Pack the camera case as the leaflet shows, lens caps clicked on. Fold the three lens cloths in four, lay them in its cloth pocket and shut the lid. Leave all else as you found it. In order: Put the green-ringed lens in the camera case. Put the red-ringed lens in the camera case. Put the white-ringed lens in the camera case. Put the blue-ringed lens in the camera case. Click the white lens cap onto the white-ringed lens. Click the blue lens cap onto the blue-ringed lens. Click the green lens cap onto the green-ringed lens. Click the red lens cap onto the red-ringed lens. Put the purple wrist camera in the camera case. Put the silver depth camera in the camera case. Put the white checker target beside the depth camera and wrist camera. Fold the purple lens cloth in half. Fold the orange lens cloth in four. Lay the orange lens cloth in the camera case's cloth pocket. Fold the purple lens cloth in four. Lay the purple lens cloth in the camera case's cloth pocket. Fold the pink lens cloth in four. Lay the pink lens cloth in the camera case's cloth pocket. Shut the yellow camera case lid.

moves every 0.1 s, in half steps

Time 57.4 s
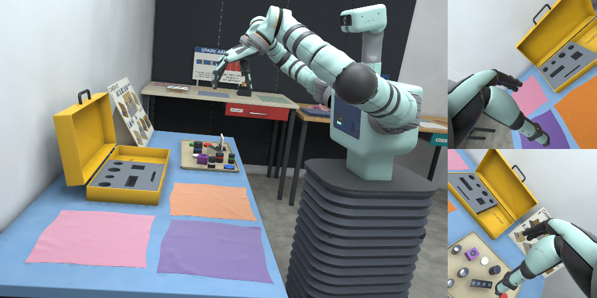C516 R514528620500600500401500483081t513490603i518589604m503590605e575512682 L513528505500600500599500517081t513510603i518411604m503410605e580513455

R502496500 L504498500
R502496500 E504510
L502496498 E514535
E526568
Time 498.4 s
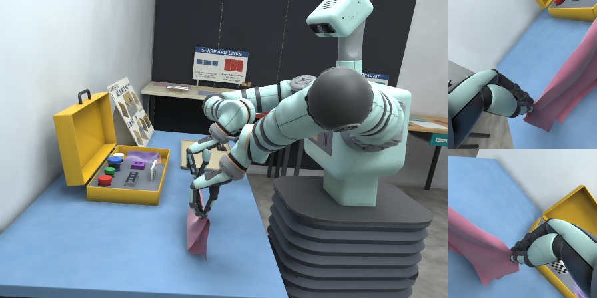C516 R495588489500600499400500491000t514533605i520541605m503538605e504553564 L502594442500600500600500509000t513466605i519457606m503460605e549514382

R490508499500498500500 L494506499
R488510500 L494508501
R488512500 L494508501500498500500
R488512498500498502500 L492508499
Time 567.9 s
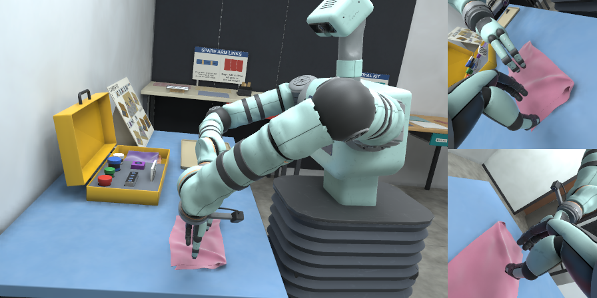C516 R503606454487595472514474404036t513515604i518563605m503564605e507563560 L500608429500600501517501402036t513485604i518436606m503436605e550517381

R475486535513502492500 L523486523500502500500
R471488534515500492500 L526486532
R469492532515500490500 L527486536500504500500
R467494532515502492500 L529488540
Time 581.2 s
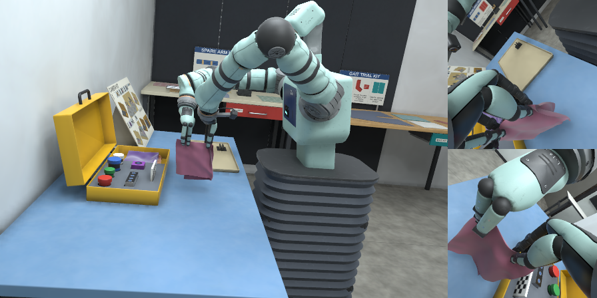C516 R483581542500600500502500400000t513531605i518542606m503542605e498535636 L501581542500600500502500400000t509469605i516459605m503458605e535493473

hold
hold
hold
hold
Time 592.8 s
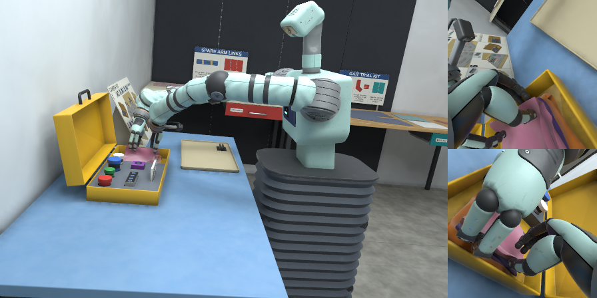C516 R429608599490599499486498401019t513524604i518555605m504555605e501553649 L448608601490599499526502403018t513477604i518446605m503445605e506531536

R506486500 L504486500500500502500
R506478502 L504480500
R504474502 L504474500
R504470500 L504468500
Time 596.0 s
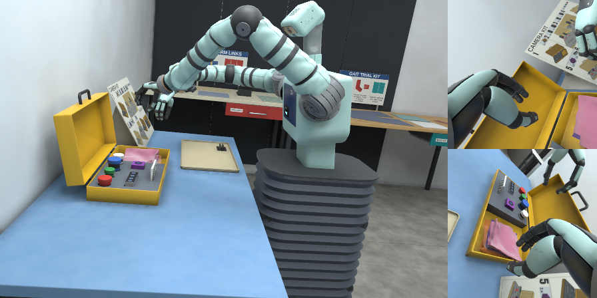C516 R453578617494600498457496410028t512519604i518560605m504560605e517534688 L440560571464592517580540455028t512481604i518441605m503440605e520485516

R539490517496516500500 L477458462507474517500e503498480
R539490517494518500500 L477454464507474517500e502502476
R541490517494518500500 L479456464507474519500e500506476
R541490517496516500500 L479456464507472519500e496514472
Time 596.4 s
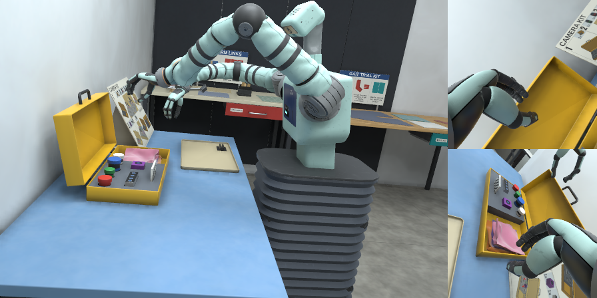C516 R462577621493600495445492417028t512519604i518560605m504560605e525530696 L434550564449585513581553474028t512481604i518441605m503440605e521484510

R541490517496516498500 L477458464507472519500e490524469
R539490515496516498500 L470464466507474519500e486530473
R535492515496514500500 L464470469507476517500e483530487
R533494514496512502500 L456478471505482514500e479528506
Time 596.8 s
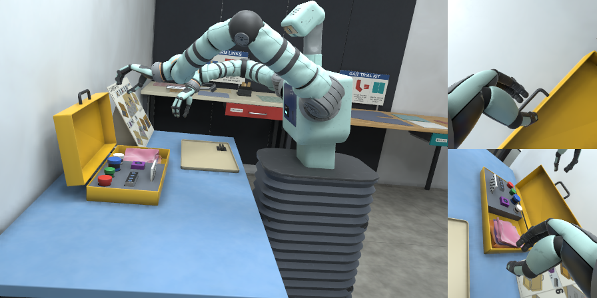C516 R470575625493599493436490424028t512519604i518560605m504560605e533526702 L426543556437578506577563493028t512481604i518441605m503440605e519489505

R533496512496510502500 L450486474501486512500
R531496512496508502500 L443490478499488512500
R529496512498506502500 L441494480501488512500
R525496508498506502500 L449496484501490510500
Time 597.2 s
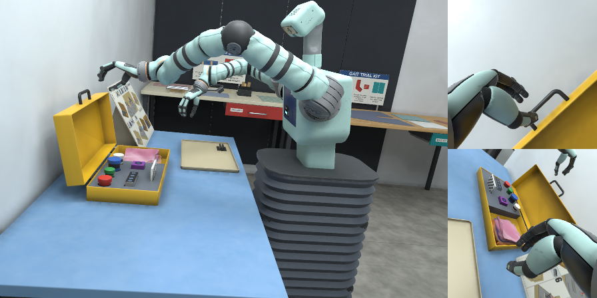C516 R476575628490599490431486429028t512519604i518560605m504560605e541523705 L412541552431572500572569500028t512481604i518441605m503440605e514495508

R522498506498506502500 L459496485499492508500e480530529
R518498505 L469496488500494506500e486524523
R512496503500502500500 L481496493500496506500e487522517
R508496501500502500500 L492498495
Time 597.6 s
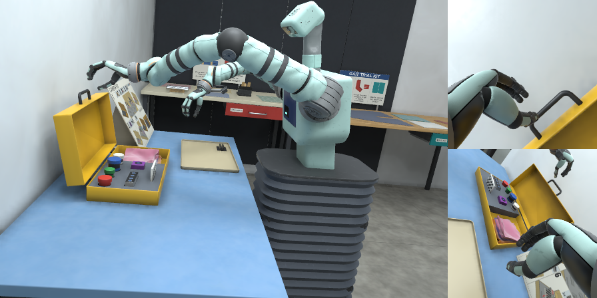C516 R479575629489599490429485431028t512519604i518560605m504560605e544522707 L406541550428570496570572503028t512481604i518441605m503440605e512500512

L500498498
L502496498
hold
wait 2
R500498498
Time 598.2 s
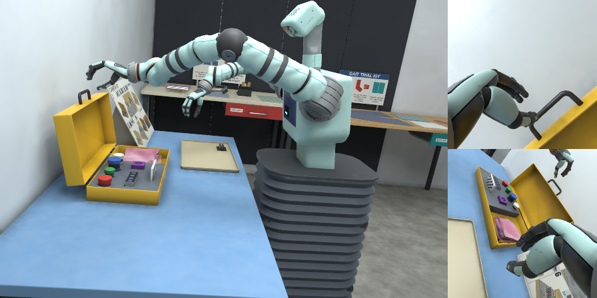C516 R479575629489599490429485431028t512519604i518560605m504560605e545522707 L405541550428569496569572503028t512481604i518441605m503440605e511501513

hold
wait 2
L502498498
L498502498
L496504498
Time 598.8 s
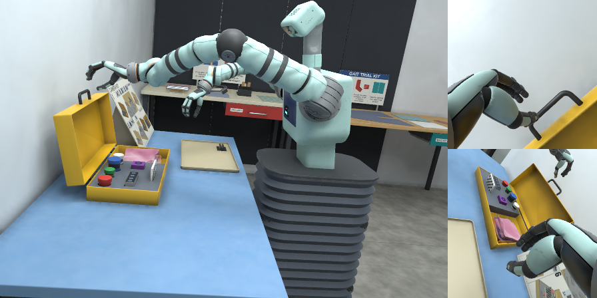C516 R479575629489599490429485431028t512519604i518560605m504560605e544522707 L405542550428569496569572503028t512481604i518441605m503440605e511501513

L496504498
L496504498
L496504498
L496504498
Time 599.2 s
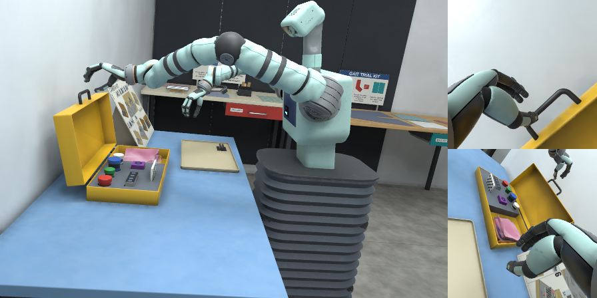C516 R479575629489599490429485431028t512519604i518560605m504560605e544522707 L403543550428570497569572503028t512481604i518441605m503440605e510503514

L494504498502498500500
L494506498
L496506498500500500500
L496504498
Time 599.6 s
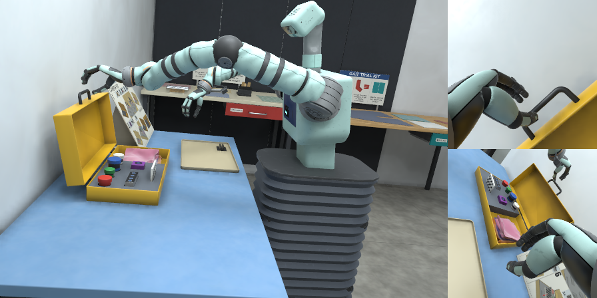C516 R479575629489599490429485431028t512519604i518560605m504560605e544522707 L402545549428570496570572504028t512481604i518441605m503440605e509506515

L494504498e494522502
L494504498e492528497
L496506498e494522502
L496502496e495514508
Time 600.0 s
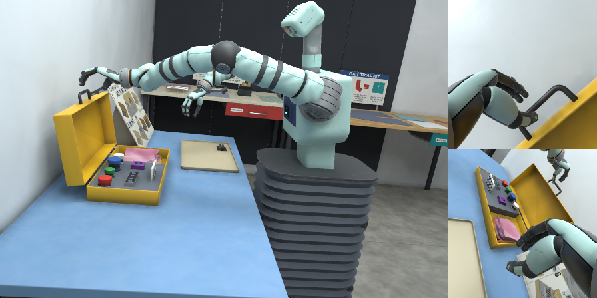C516 R479575629489599490429485431028t512519604i518560605m504560605e544522707 L400546549428570496570572504028t512481604i518441605m503440605e508509515

L496506498
L494504498
L496504498
L496504498
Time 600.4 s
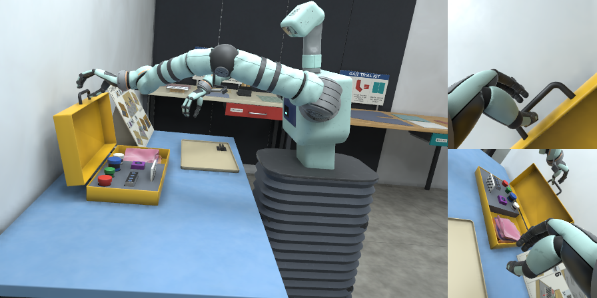C516 R479575629489599490429485431028t512519604i518560605m504560605e544522707 L398549549428570496570572504028t512481604i518441605m503440605e507512516

L496504498
L496504498
hold
hold
